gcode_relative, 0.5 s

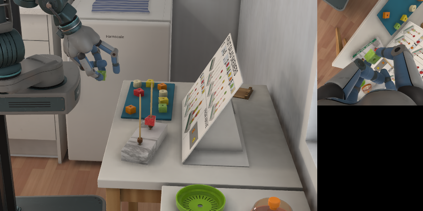R 265 -260 218, 43 11 -90, 90 -17 41, 4, tips 0 29 121, 32 0 158, 0 51 158, -9 0 156. Base. Camera 344 -1703 810, 6 90 -43, 100 -6 2

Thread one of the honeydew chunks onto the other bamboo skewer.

G91 G1 X5.2 Y-4.7 Z2.6 A0.0 B0.0 C-0.5 S4.2
M100 (base) 0.1 0.0 0.2
